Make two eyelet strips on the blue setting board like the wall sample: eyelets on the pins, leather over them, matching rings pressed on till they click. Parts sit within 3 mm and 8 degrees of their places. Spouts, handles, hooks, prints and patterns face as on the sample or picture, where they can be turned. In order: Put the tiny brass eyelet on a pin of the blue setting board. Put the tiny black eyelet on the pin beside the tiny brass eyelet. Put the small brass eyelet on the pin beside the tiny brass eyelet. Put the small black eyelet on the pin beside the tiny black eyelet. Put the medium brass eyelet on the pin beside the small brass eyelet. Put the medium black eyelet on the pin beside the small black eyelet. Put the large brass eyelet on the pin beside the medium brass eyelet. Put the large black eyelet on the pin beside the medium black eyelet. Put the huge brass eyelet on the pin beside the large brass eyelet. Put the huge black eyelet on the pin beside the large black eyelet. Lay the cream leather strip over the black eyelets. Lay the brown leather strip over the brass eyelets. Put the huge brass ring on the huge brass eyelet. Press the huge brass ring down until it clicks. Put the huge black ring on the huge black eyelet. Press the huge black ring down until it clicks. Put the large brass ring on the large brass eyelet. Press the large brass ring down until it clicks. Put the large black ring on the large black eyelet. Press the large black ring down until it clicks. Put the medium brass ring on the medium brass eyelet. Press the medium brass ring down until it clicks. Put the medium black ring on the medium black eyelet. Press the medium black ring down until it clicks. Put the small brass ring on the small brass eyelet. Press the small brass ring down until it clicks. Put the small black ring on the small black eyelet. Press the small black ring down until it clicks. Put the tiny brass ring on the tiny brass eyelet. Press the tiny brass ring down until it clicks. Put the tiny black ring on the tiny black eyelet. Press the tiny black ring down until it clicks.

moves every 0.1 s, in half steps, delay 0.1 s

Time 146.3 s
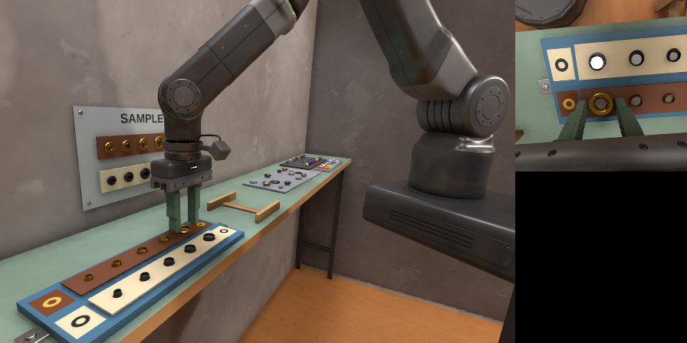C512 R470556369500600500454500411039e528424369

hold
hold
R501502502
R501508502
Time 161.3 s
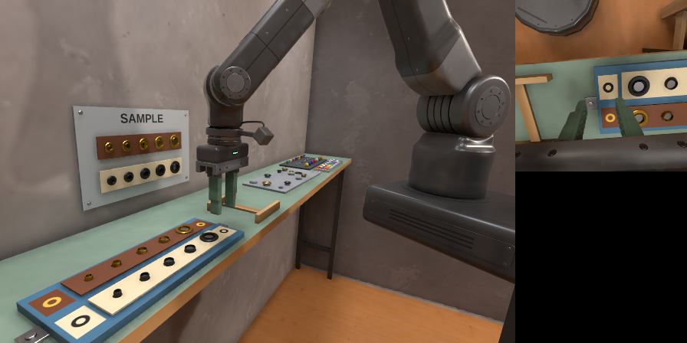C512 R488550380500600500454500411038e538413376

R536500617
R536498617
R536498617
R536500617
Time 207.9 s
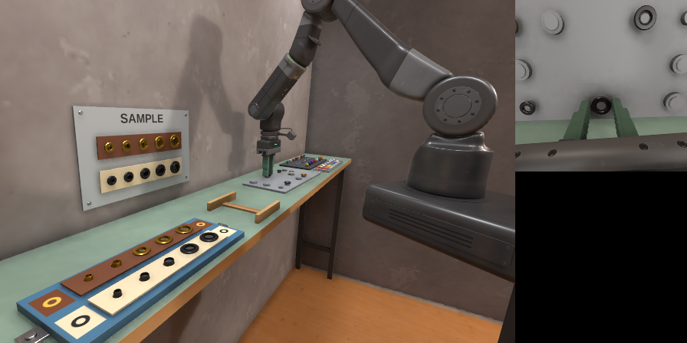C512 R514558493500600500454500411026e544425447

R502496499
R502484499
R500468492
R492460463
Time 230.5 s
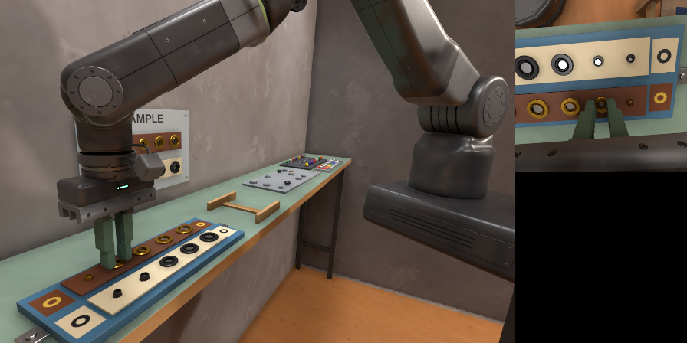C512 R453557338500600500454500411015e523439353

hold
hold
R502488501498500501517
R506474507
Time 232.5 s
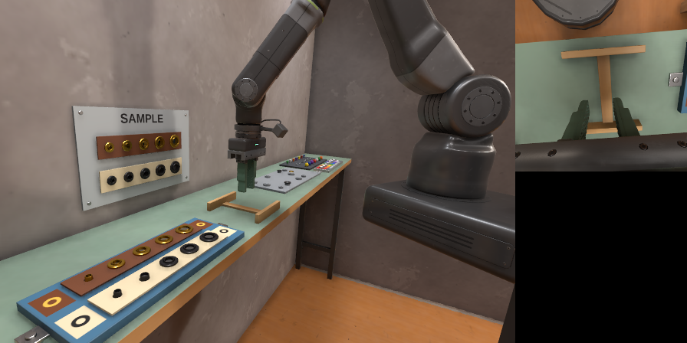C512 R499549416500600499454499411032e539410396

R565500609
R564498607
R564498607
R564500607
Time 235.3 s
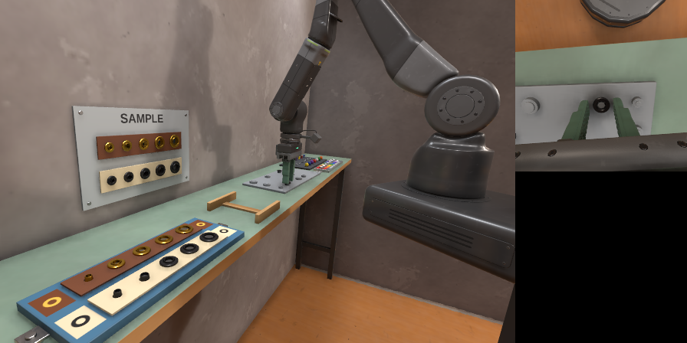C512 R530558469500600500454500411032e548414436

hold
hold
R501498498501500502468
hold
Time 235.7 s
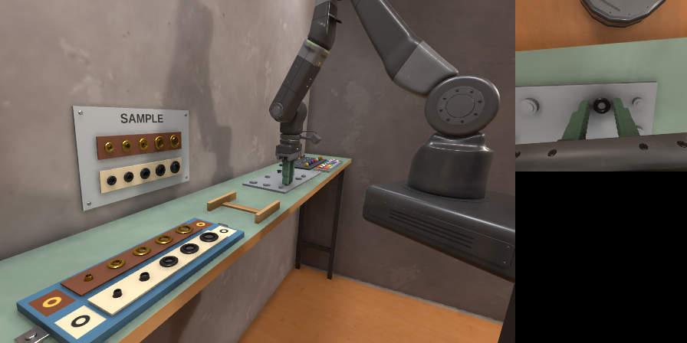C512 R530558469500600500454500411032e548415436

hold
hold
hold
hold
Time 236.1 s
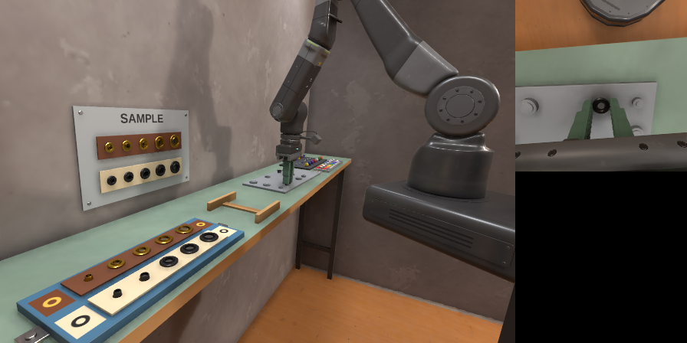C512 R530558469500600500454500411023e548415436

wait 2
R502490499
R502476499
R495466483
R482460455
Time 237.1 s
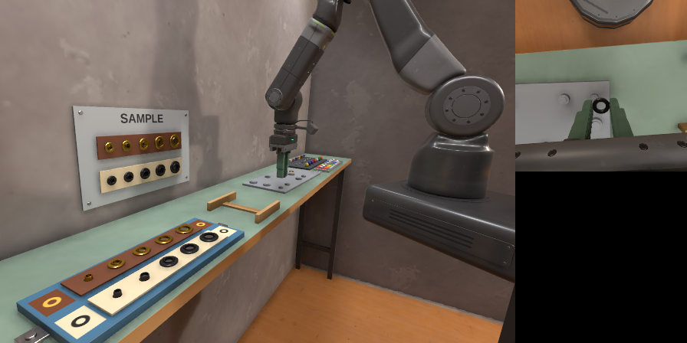C512 R522550452500600501454500411022e549408423

R448500385
R448500385
R448500385
R448498385
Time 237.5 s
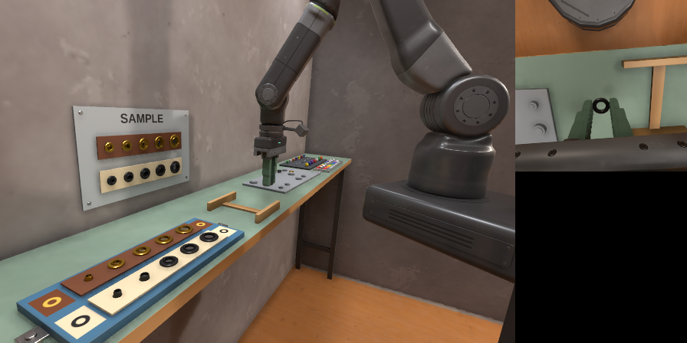C512 R511550427500600501454501411022e544407407

R448498385
R448500385
R448500385
R448500385
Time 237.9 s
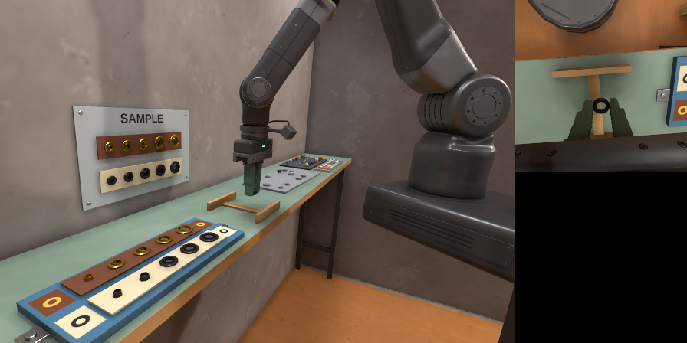C512 R500550403500600501454501411022e541408391

R447500386
R447500386
R448500385
R449500387
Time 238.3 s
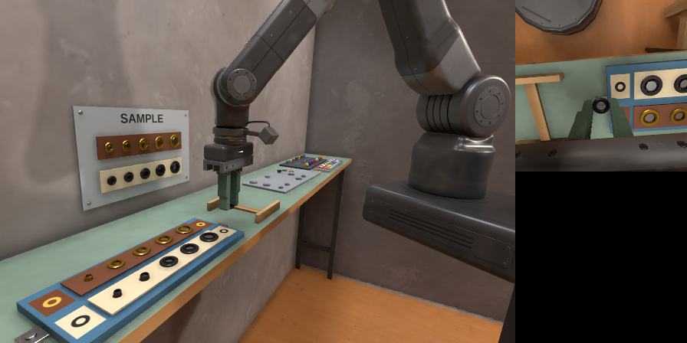C512 R488550378500600501454500411022e538412376

R447498388
R447498388
R449500387
R449500389
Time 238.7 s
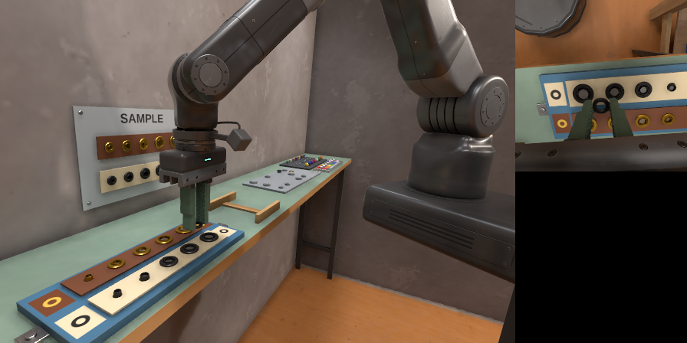C512 R477550353500600501454500411022e536418363

R455504400
R463510417
R474518443
R486522471500500500500
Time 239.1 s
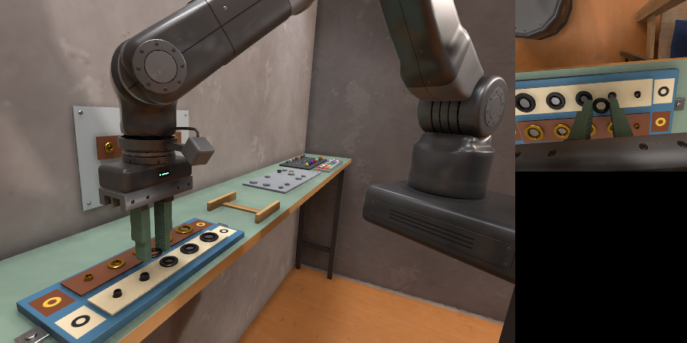C512 R468551333500600500454500411022e533427352

R495518491
R500510500
hold
hold
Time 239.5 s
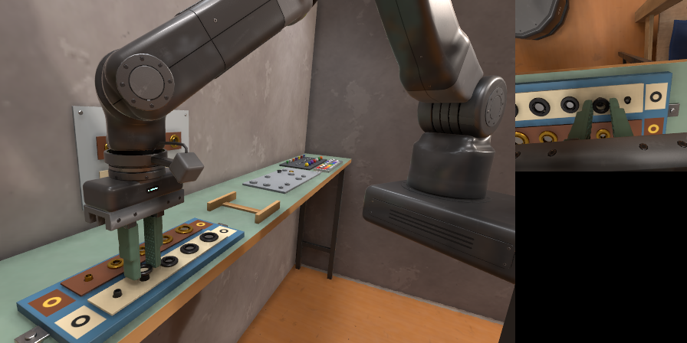C512 R466555330500600501454501411022e531432349

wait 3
R501498504
hold
hold
R501498502
hold
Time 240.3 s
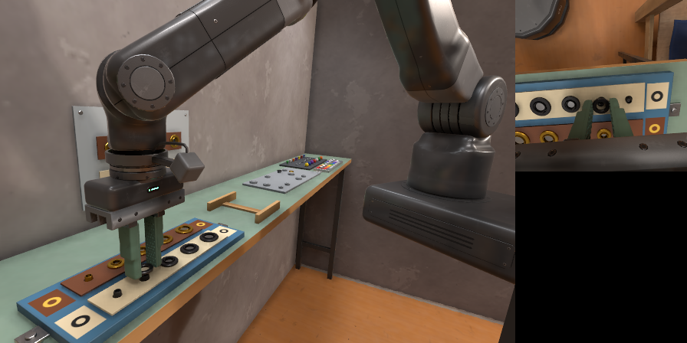C512 R466555331500600501454501411022e531431349

hold
R501504502
R501508502
R501510502
R501510502
R501508502
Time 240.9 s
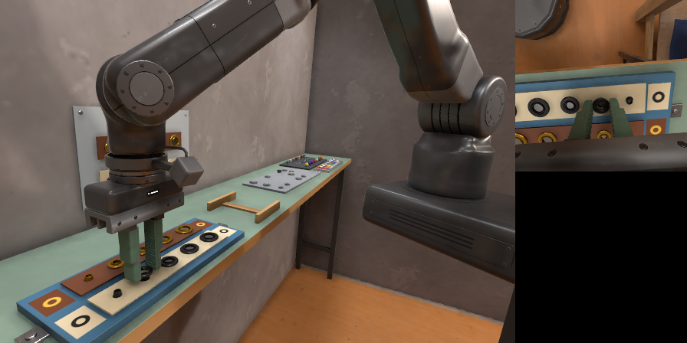C512 R466556331500600501454500411022e530432349

R502504501
hold
hold
hold
R501500502500500500510
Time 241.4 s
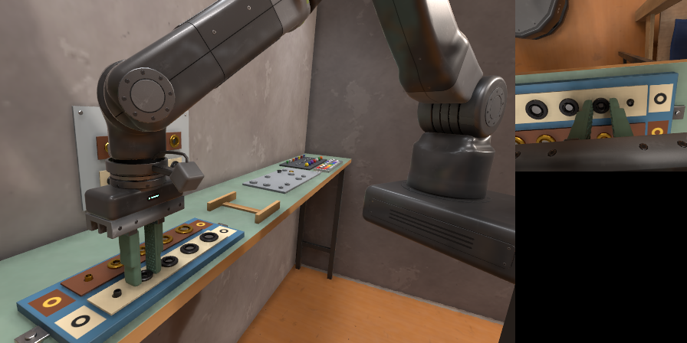C512 R466557331500600501454500411022e530433348

R501500502500500500506
hold
hold
hold
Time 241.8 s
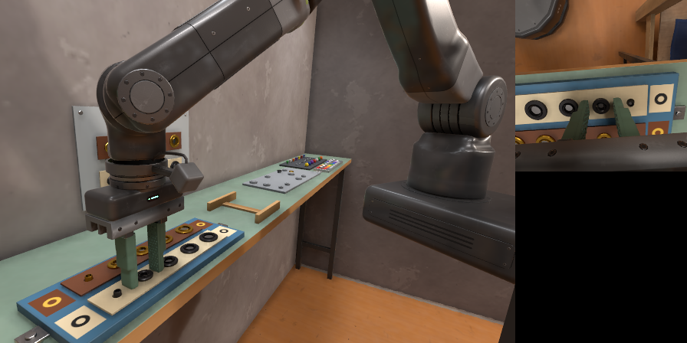C512 R466558331500600501454501411029e530433348

R502492501
R502490501
R502490501
R501494502
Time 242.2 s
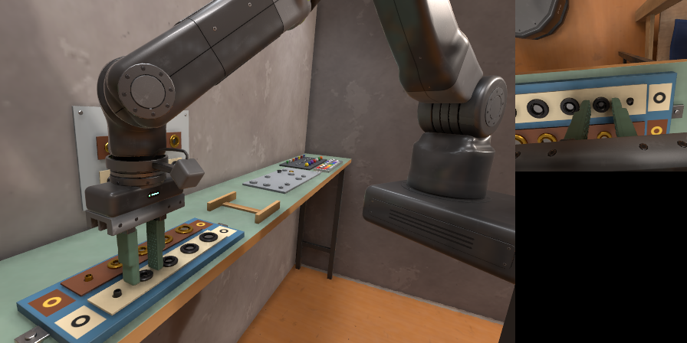C512 R466556331500600501454500411028e530432349

hold
hold
hold
R502498501500500500487
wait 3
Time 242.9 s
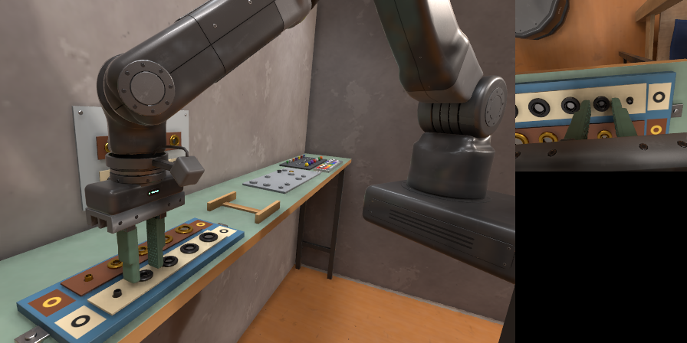C512 R466556331500600501454501411028e530432349

hold
hold
R501502502
R501508502
R500514500
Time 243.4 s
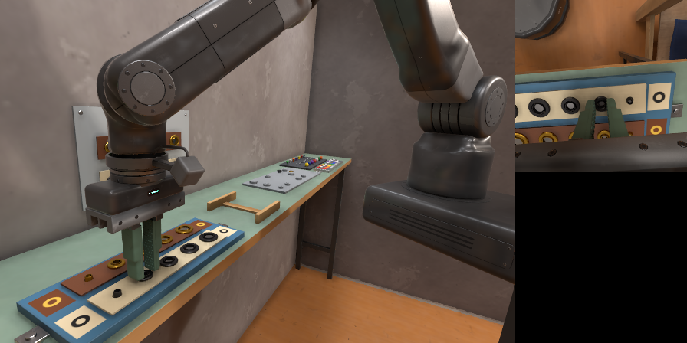C512 R466556331500600501454501411015e530432349

R502516499
R502524501
R501528502
R501532502
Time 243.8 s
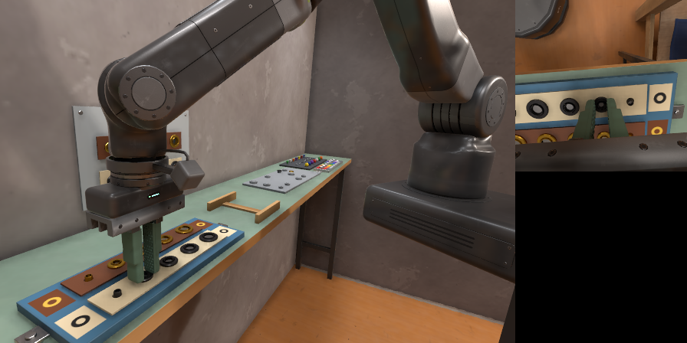C512 R466557331499600501454500411015e530433348

hold
R502528501
R502520501
R502512501
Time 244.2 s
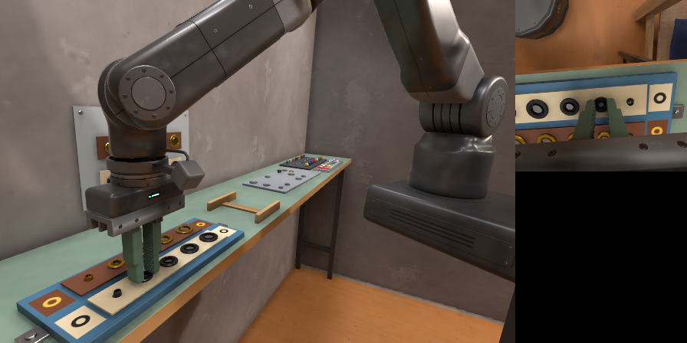C512 R466557331500600501454500411015e530433348

R502506501
R502502501
hold
R502502501498500501500
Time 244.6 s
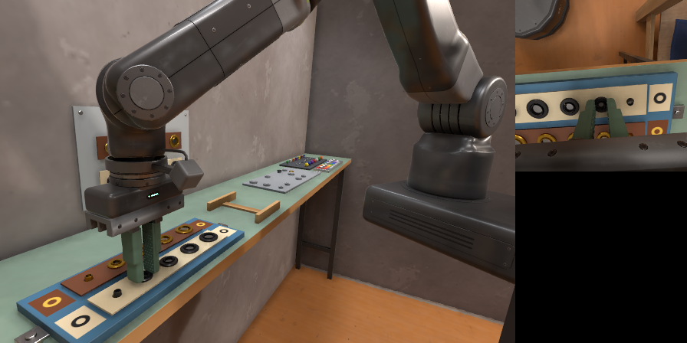C512 R466557331500600501454501411015e530433348

hold
hold
R503486503500500500513
R505472511
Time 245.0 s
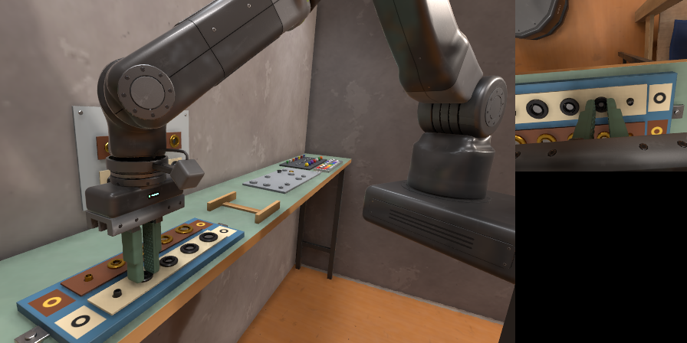C512 R466557331500600500454500411015e530433349

R515464541
R529468575
R540480603
R546492618
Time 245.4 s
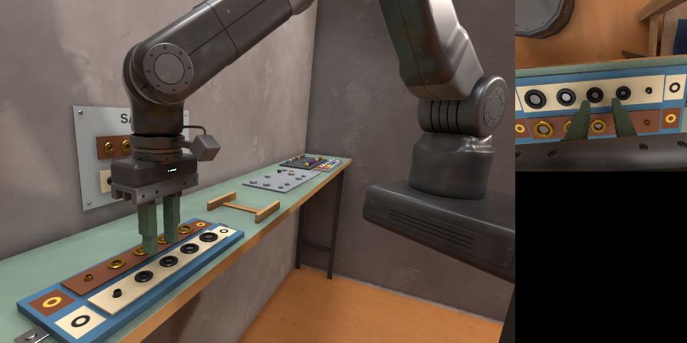C512 R470550342500600500454500411028e533426354

R550498623
R550498625
R550498623
R548498624
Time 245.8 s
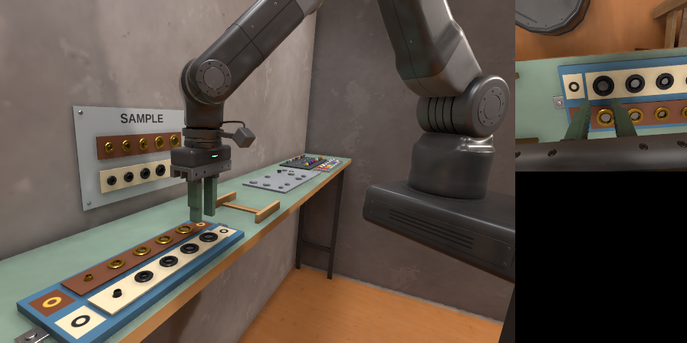C512 R481550368500600500454500411028e536417368

R548500624
R550500623
R550498623
R550498623
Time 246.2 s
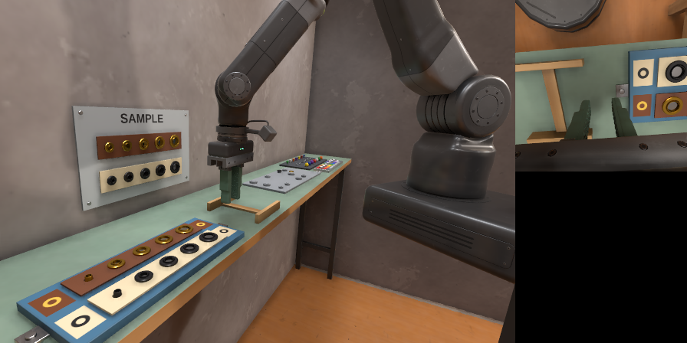C512 R491550395500600500454500411028e537412383

R548500624
R549500621
R549500621
R550498623
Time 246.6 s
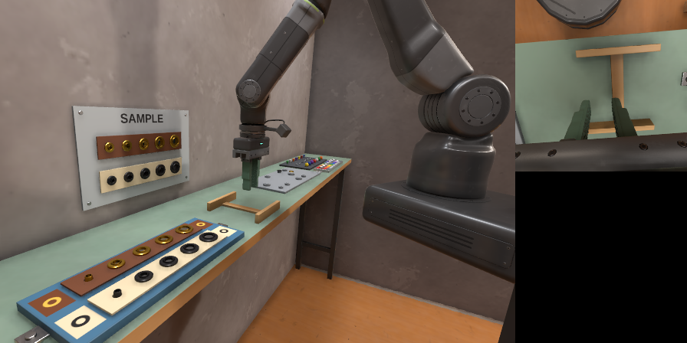C512 R501550421500600500454500411028e540410399

R548498624
R548498624
R548498624
R548498624
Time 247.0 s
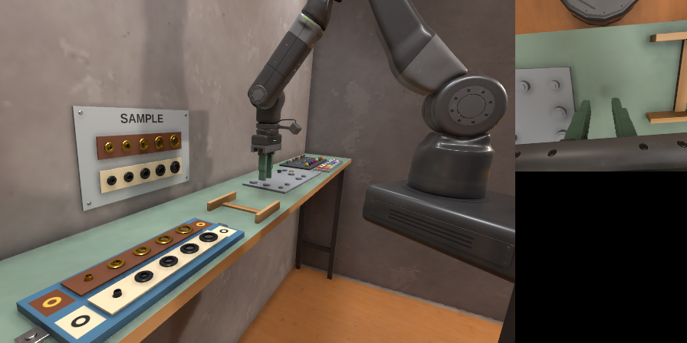C512 R511549448500600499454499411028e544409416

R548500624
R548500624
R548498624
R547498622
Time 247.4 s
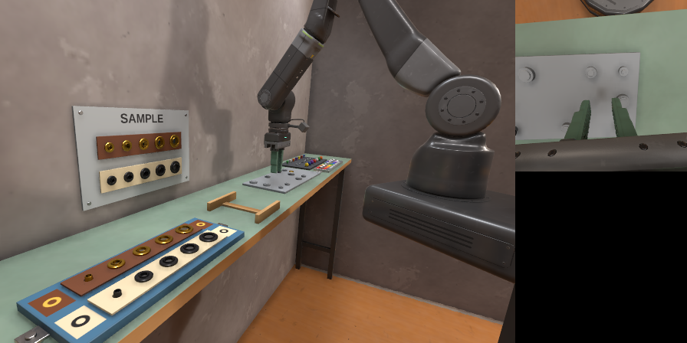C512 R521550474500600500454500411028e549412432

R547498622
R550498623
R549500621
R546500618
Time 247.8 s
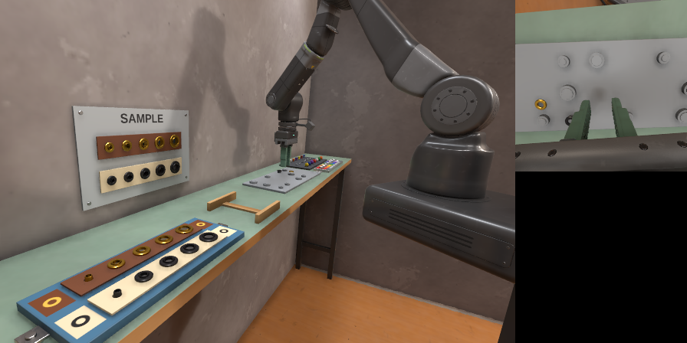C512 R532549501500600500454500411028e555416448

R540506603
R534514582
R521520548
R508522523
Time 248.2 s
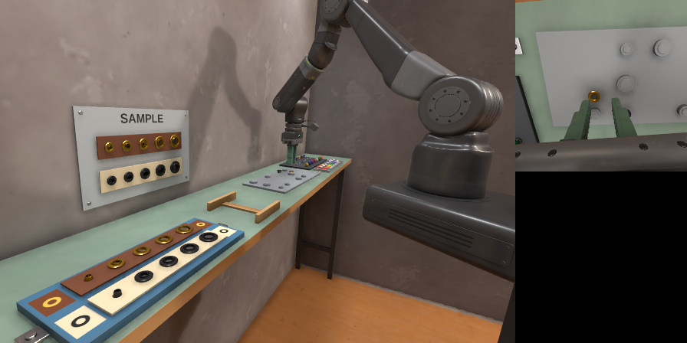C512 R540552521500600500454500411028e560424461

R502516506
hold
hold
hold
hold
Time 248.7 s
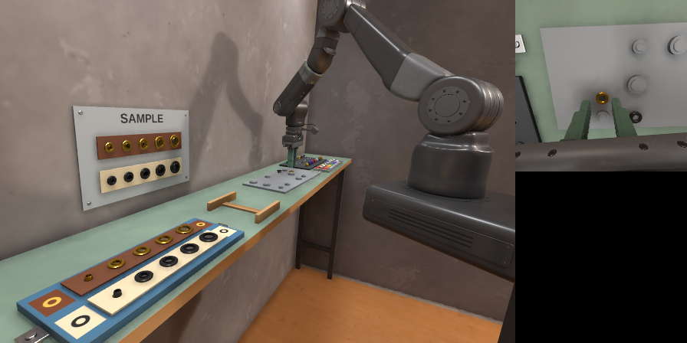C512 R540555523500600500454500411028e560427464

hold
R501498496
R500498494
hold
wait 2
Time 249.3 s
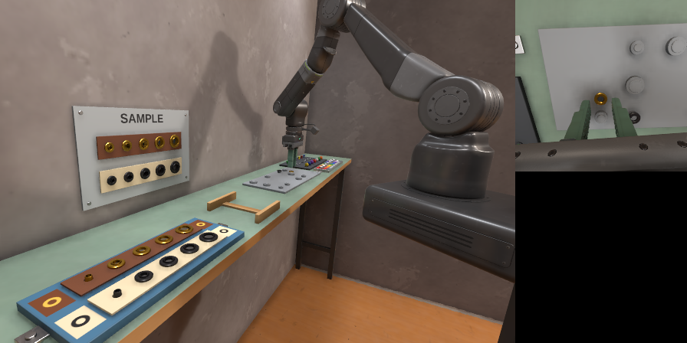C512 R540554522500600500454500411028e560427463

R500504500
R502510499
R502516499
R502518499
R500516500
